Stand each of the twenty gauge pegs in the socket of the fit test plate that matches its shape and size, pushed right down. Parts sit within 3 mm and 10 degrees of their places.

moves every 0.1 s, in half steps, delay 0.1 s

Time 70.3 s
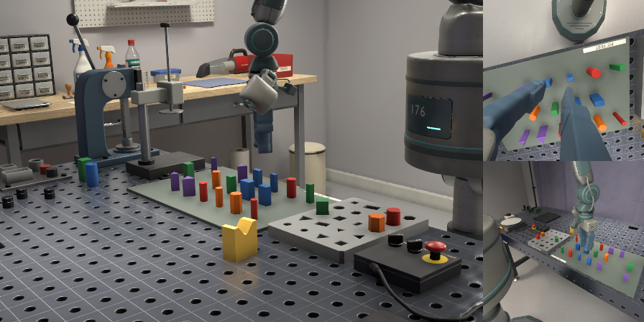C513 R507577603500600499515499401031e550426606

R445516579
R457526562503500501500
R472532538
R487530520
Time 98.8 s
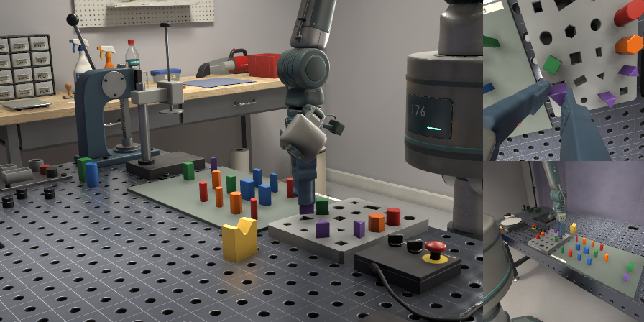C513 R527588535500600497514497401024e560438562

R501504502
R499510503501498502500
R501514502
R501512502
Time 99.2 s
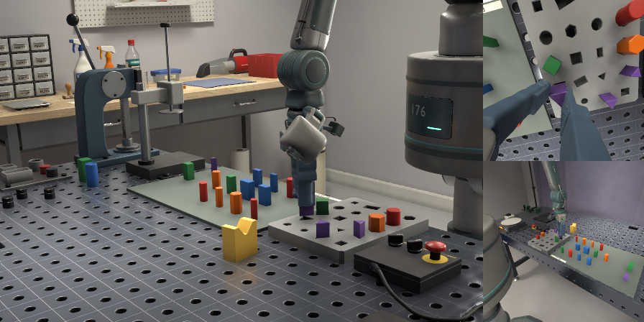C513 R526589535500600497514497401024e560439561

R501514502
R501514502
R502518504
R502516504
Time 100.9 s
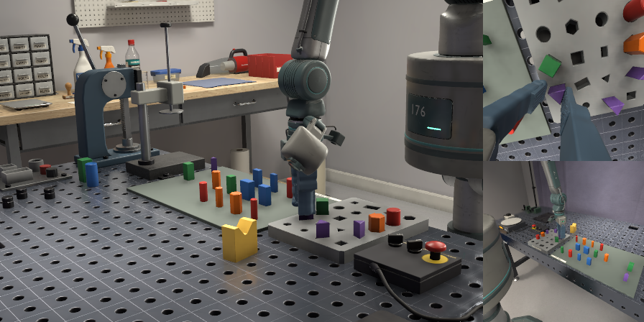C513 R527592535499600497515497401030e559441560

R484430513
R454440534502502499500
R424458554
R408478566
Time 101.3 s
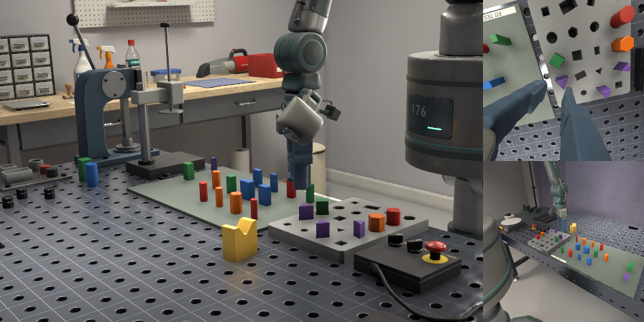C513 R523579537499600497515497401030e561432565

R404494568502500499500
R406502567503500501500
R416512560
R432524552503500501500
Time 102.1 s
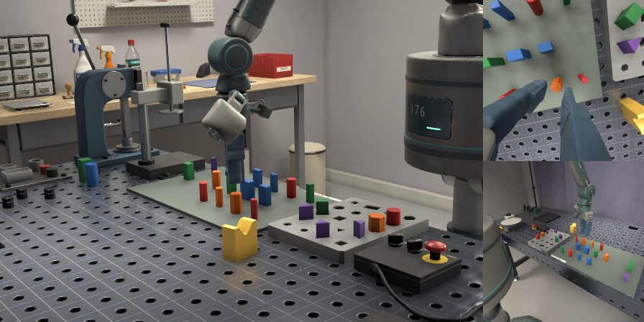C513 R492583558500600499514499401030e547443580

hold
hold
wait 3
R504498498
R505498497
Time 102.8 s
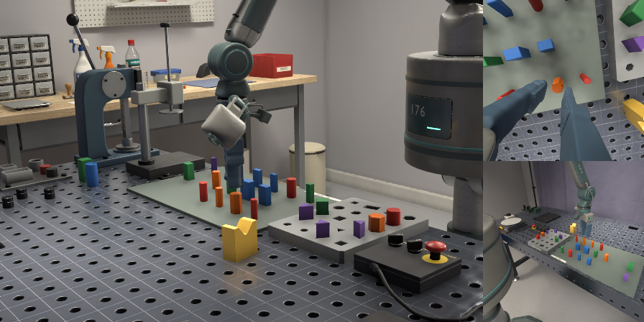C513 R492585558500600500514500401030e546445580

hold
hold
hold
R501508502
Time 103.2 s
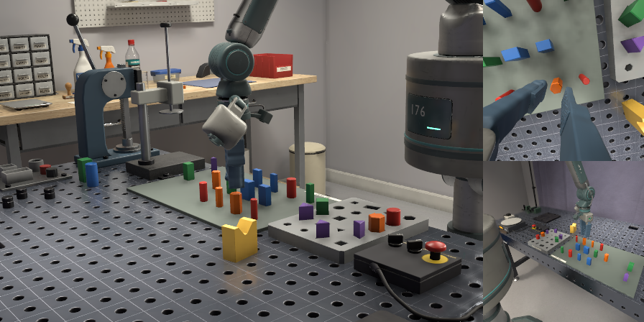C513 R493585558500600500514500401030e547445580

R501520502
R503532501
R502534499
R503530501
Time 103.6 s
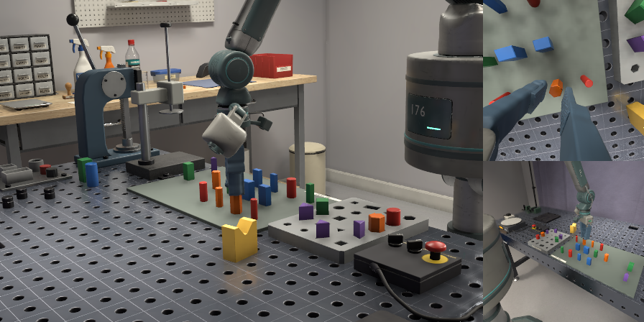C513 R493590558500600500514500401030e545448580

R501522502
R502512504
R503504505
hold
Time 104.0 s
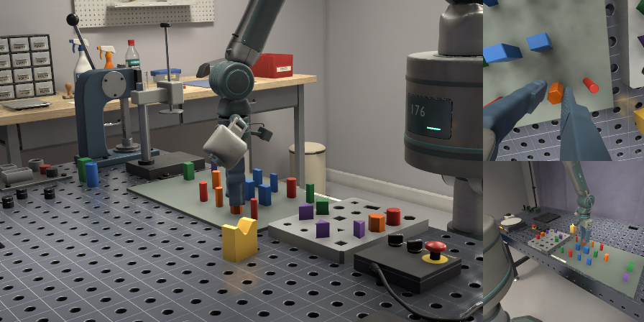C513 R492594558500600500514500401030e544452579

hold
hold
R502496499501500502470
hold
hold
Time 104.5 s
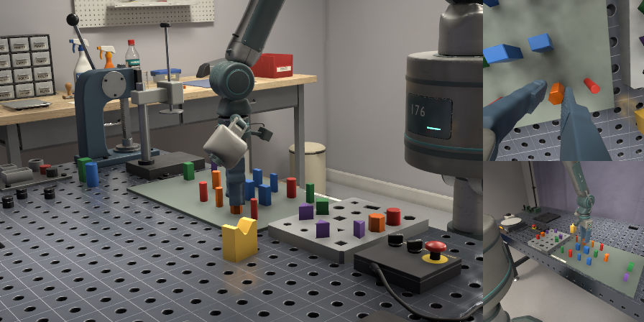C513 R492594559499600500514500401030e544452579

R501498502
hold
hold
hold
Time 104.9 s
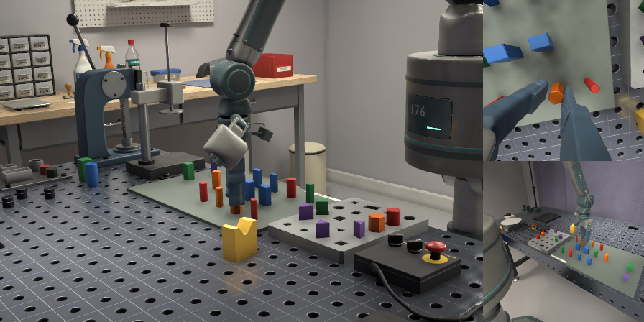C513 R492594559499600500514500401021e544452579

hold
R503490501
R503476501
R503458501
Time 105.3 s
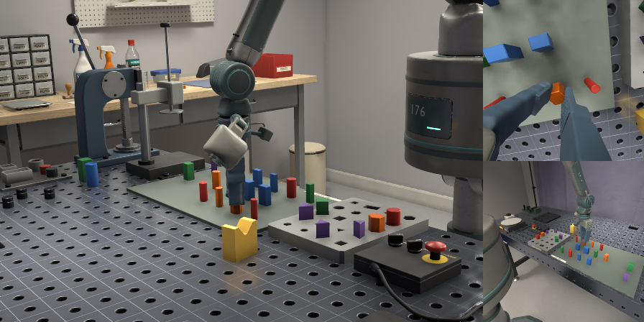C513 R492594559499600500514500401021e544451579

R503444501
R517434494499496498500
R545430487499486498500
R573442477500478500500
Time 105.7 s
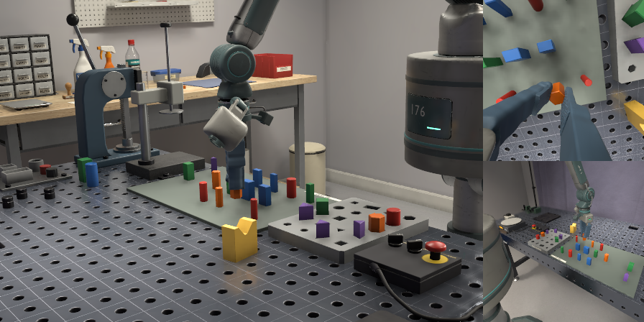C513 R493584558499600500515500401021e547443580

R595464470502474499500
R606484467502474499500
R610494465501472497500
R610496465499472498500
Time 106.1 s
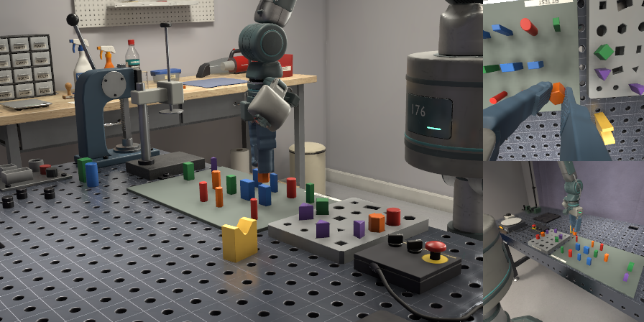C513 R510576553498600500531500405021e556431576

R610498465499472498500
R611498467500472500500
R611498467500472500500
R610498465499474498500
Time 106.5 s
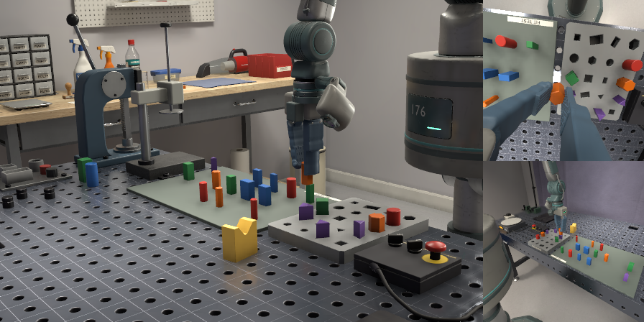C513 R533576545498600500550501413021e565425568

R608498466499474498500
R609498468499472498500
R609498468499472498500
R607504469499472498500
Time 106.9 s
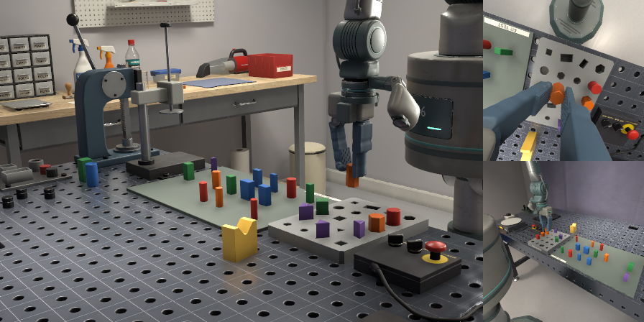C513 R555576538498600499566501425021e576421558

R603514469499474498500
R583530474499478498500
R555544484500486500500
R526548494
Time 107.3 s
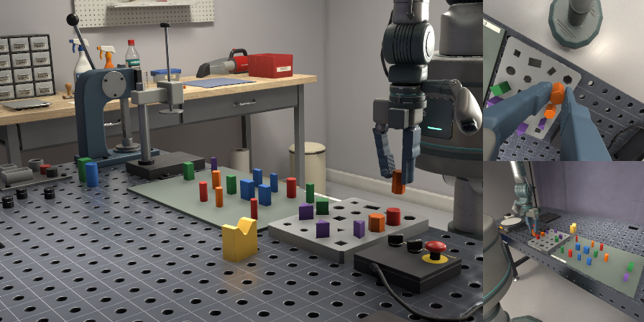C513 R575579531499600499578500438021e587422548

R511540499500498500500
R504524503
hold
hold
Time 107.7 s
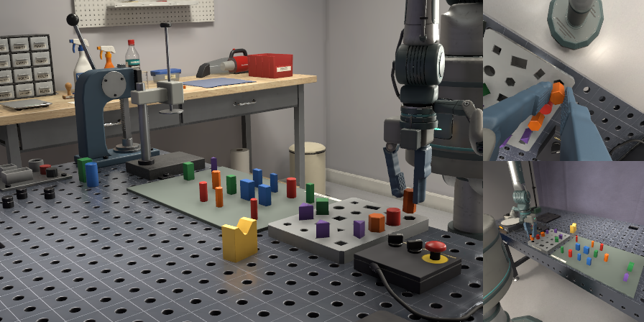C513 R579588530499600499580500440021e587430542

hold
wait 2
R500498504
R498498505
hold
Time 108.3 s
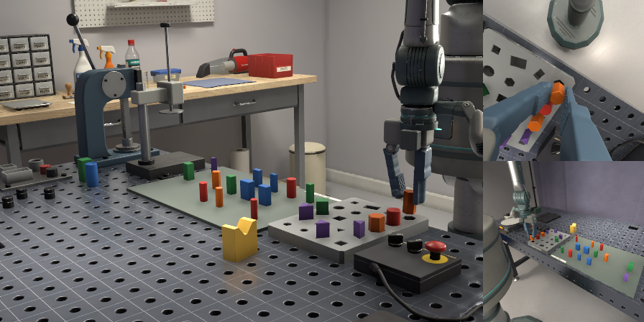C513 R579588530499600499580500440021e587430542

hold
hold
R503504501
R503510501
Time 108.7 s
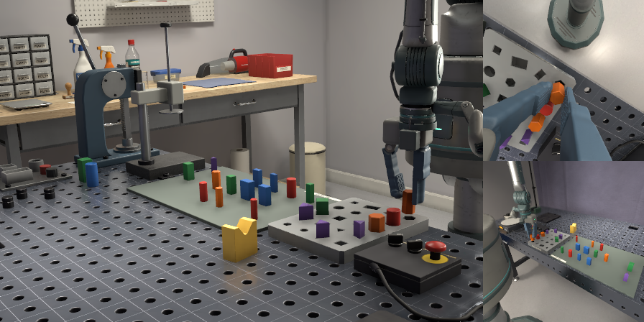C513 R578588530499600499580500440021e586430542

R504514503
R502514504
R502514504
R502516504
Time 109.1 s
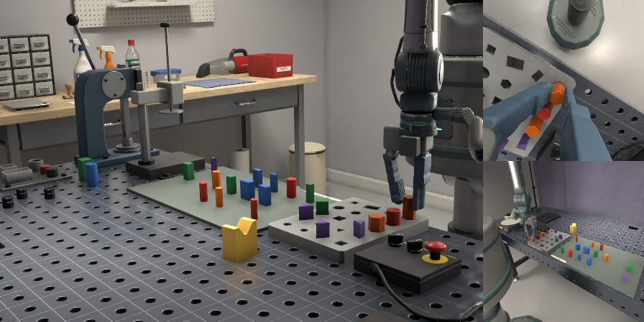C513 R579591530500600499580500440021e586433541

R502518504
R499516503
R502510504
hold
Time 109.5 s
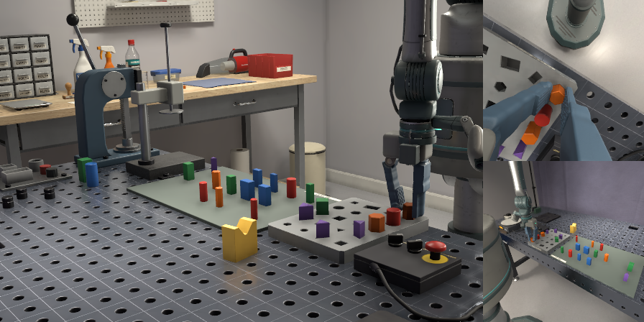C513 R578595530500600499580500440021e584436540

hold
hold
R502504504500500500510
R502504504500500500506
hold
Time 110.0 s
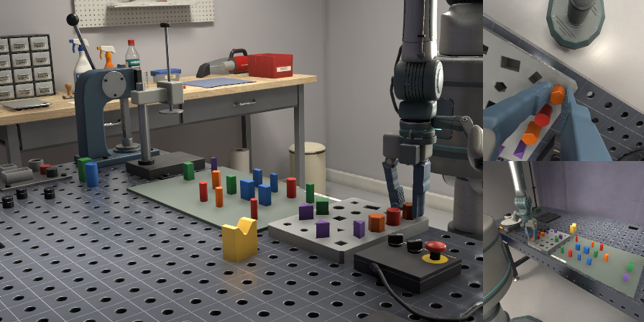C513 R578595530500600499580500440022e584436540

R501500502
R501494502
R503490501
R504482500
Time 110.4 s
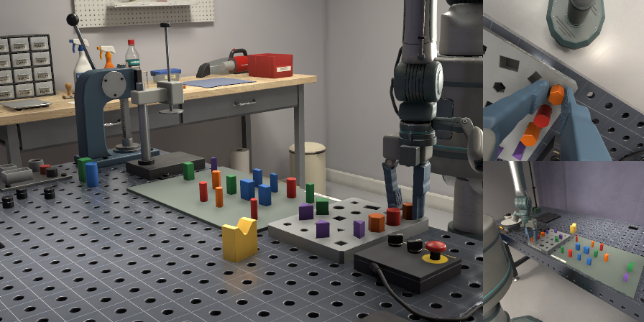C513 R579595530500600499580500440027e584437539

R503466501
R502450504
R502434504
R488432517500502500504
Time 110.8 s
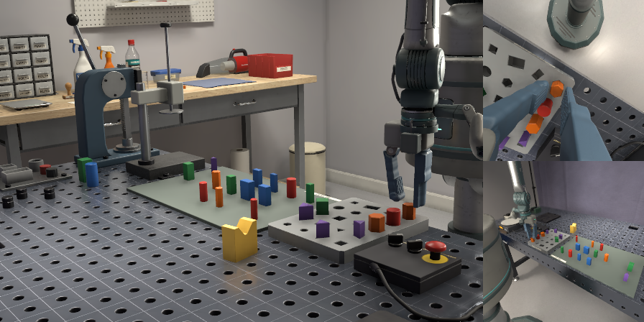C513 R579588530499600499580500440027e586431542

R462440541500506500500
R437458565500510500500
R423478579500510500500
R419492583500510500500
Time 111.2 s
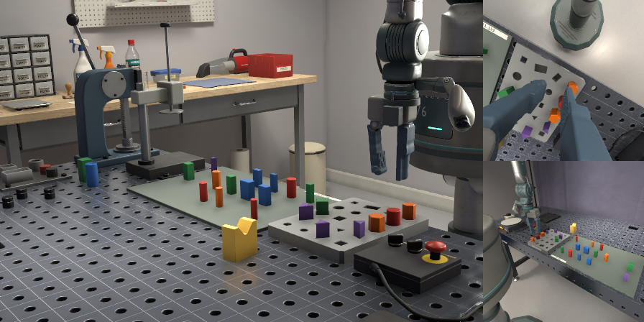C513 R570577539499600499577500436031e584421552

R420498585500512500500
R420498585500512500500
R420498585501512502500
R418498586503510501500
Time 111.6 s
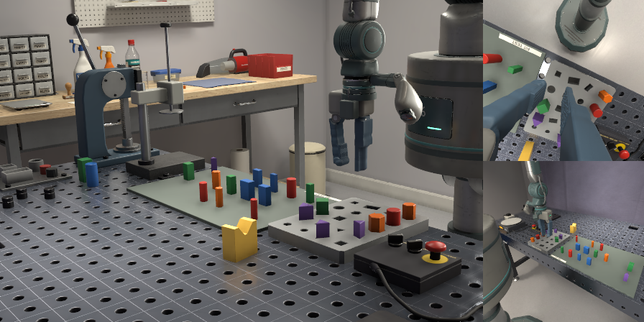C513 R553577556500600499572499431031e571420566

R420500585503510501500
R419502583500512500500
R420506582501512502500
R428514574501510502500
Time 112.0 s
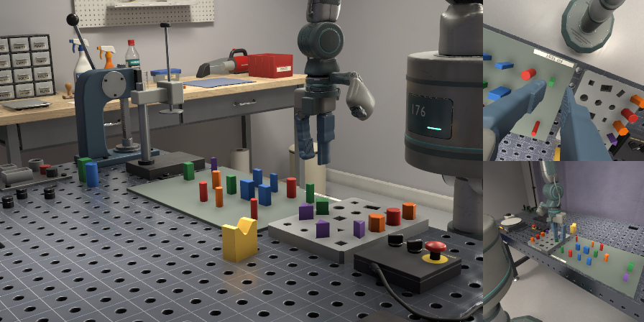C513 R536577572500600499566499425031e561421581

R445526559503508501500
R462532539
R481532521501502502500
R495522507
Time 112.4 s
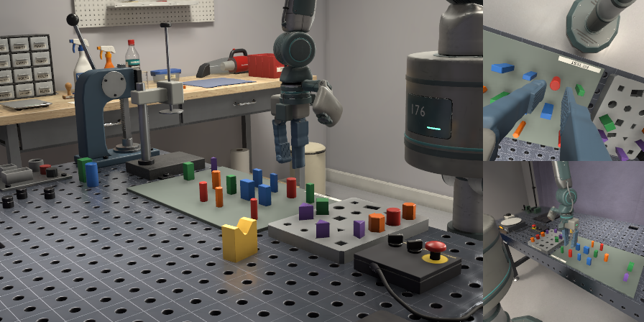C513 R525583583500600500563500422031e553427591

R501510502
hold
R502498499
hold
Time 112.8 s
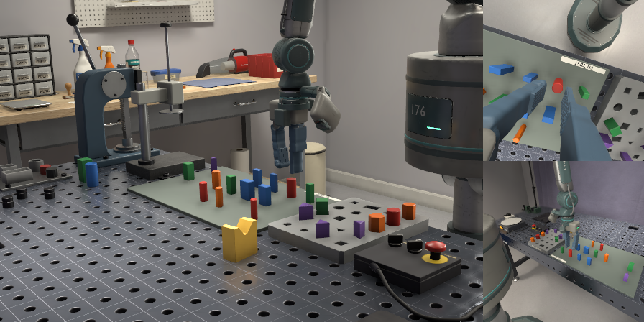C513 R525585584499600499563500422031e551429592

hold
hold
R504498498
hold
R504498498
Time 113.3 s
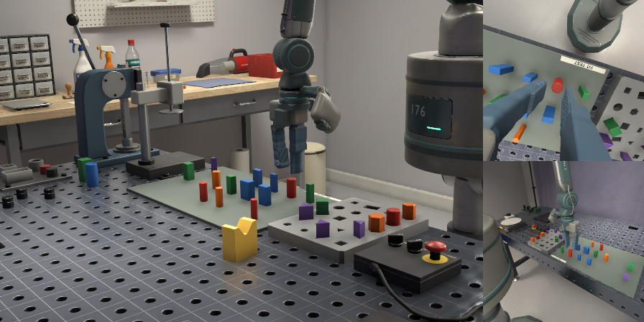C513 R525585584499600499563500422031e551429591

hold
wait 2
R503508501
R503520501
R502532499
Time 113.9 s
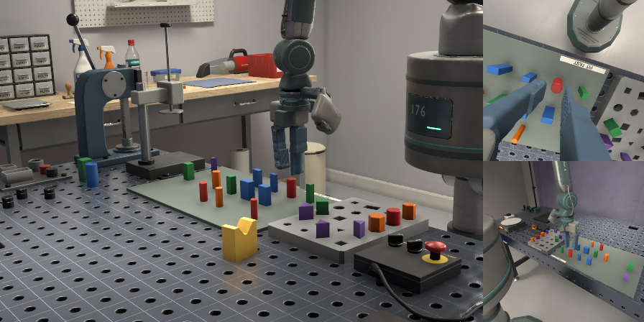C513 R525586584499600500563500422031e551430591

R502536499
R503532501
R503522501
R501510502
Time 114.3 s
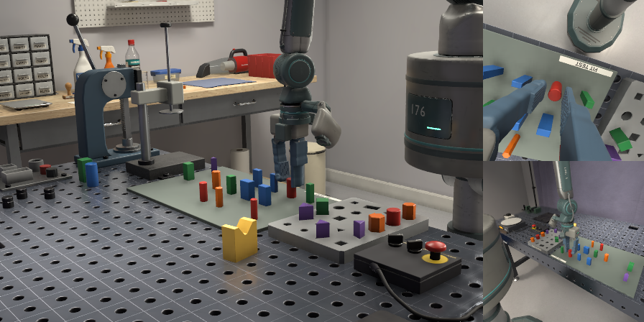C513 R525594584499600500563500422031e547436590

R499502503
hold
R501498502
hold
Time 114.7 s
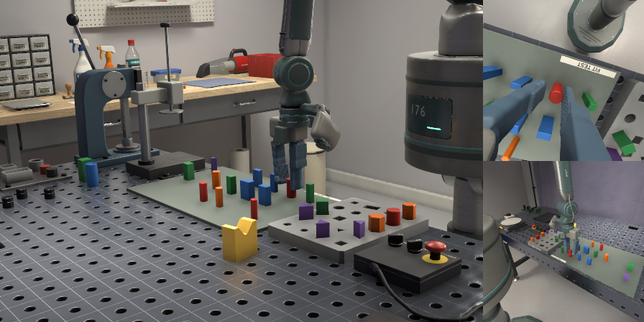C513 R525595584499600499563500422031e546438590

R503498501500500500469
hold
hold
hold
hold
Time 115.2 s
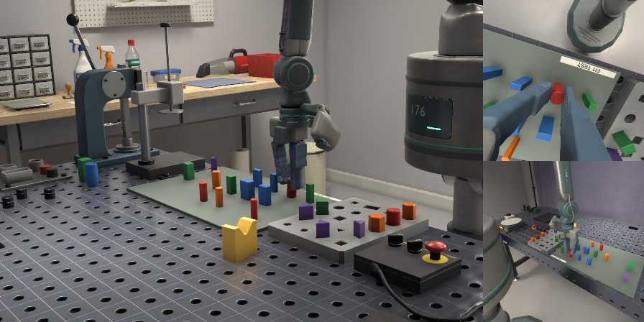C513 R525595584499600499563500422020e546438590

hold
R500490500
R500474500
R502456499
R503442501
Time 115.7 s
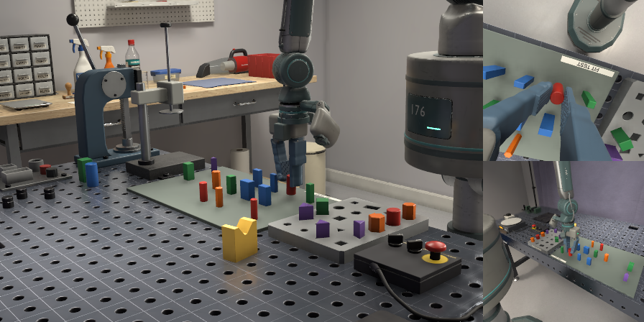C513 R525592584499600499563500422020e547436591

R510436488
R523432466
R539442440
R553464422
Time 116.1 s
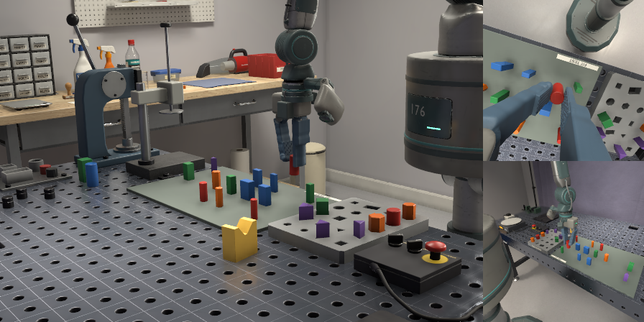C513 R528579580499600499562500422020e554425590

R559486412499500498500
R558496411
R556504411
R555516417
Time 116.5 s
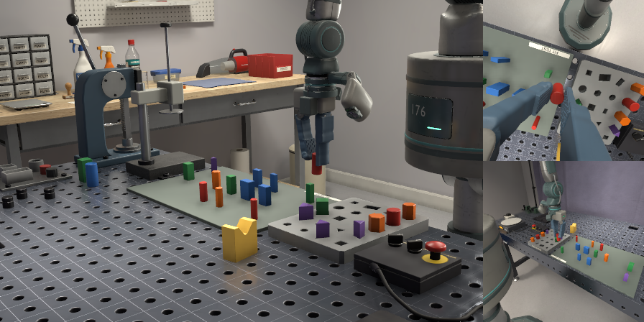C513 R539576562499600500562500422020e562421578

R545532433497500499500
R530546456
R515546481
R504538496
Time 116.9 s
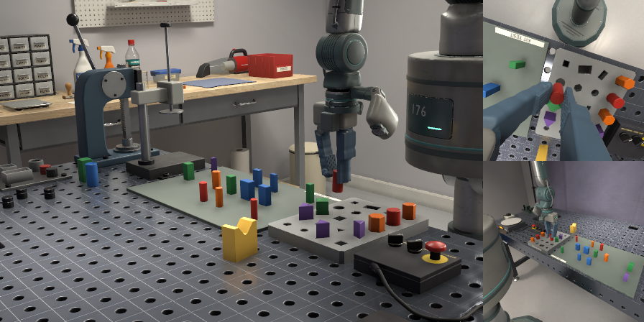C513 R547585550500600499562499422020e565428564

R503522501
hold
R501500502
hold
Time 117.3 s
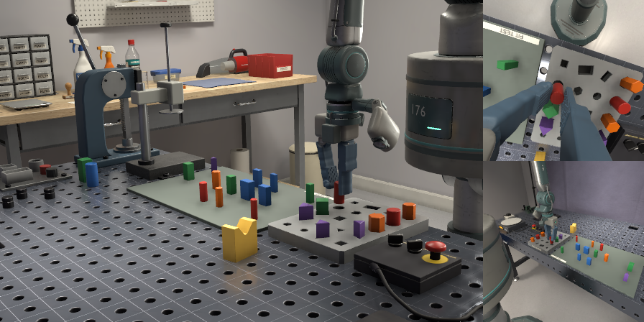C513 R547588549500600499562499422020e564431563

hold
hold
hold
R502498504
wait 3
R501504502
R501510502
R501512502
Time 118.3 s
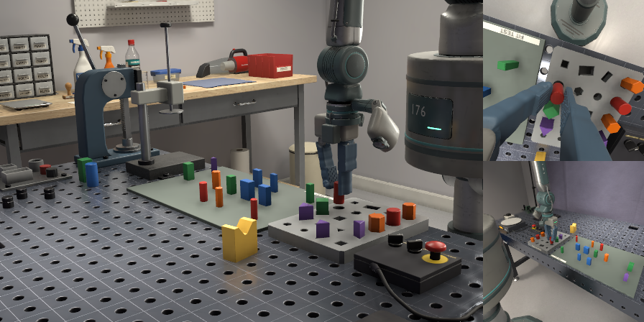C513 R547588550500600499562499422020e563431563

R501512502
R504514503
R504516503
R501520502
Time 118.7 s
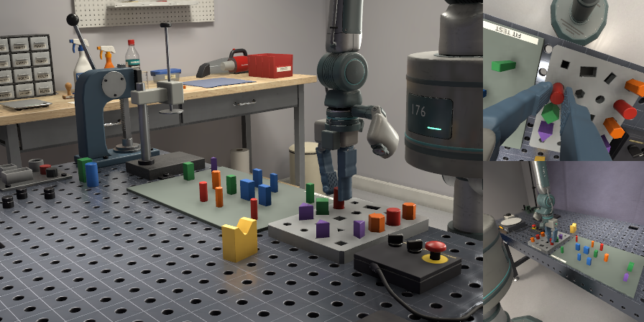C513 R547591550500600499562499422020e562434562

R501518502
R501510502
hold
hold
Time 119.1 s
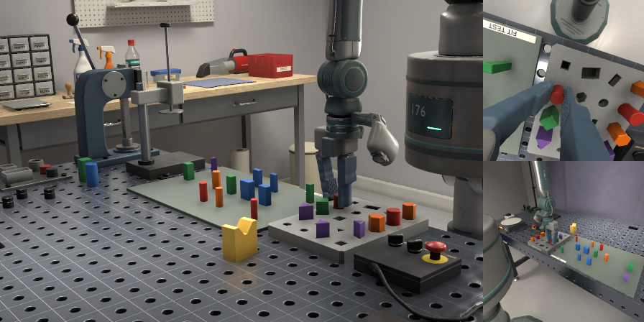C513 R547595550500600499562499422020e561437561

R503502501500500500510
R503502501500500500507
hold
hold
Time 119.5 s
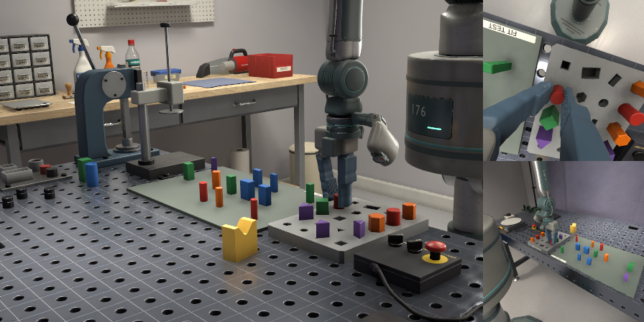C513 R547595550500600499562499422022e561437561

R501494502
R503490501
R502482499
R502468499
